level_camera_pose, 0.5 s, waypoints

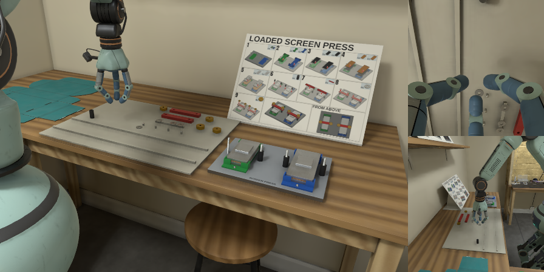R -258 327 956, 0 100 1, 78 0 62, 22, tips 0 -19 146, 17 9 147, -17 9 146. Base. Camera 424, 1 42 91, 100 -3 0
R436582489500600501578500562022t500500500i500500500m500500500 B500500500

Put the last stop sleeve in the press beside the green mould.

R411592502499600500577500564022t500501500i499500500m501500500
